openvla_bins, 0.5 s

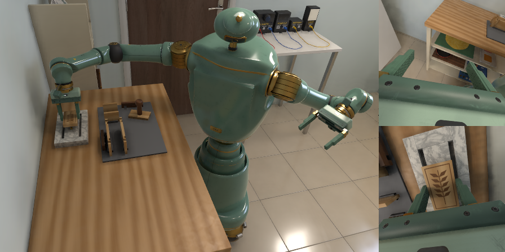R -508 -40 1293, 0 89 45, -96 12 -24, 55. L 444 35 1078, -79 61 -8, -49 -55 68, 110. Base. Camera 1728, 6 -78 -62

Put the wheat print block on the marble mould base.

127 134 133 128 128 128 106 128 128 128 128 128 128 255 128 128 128
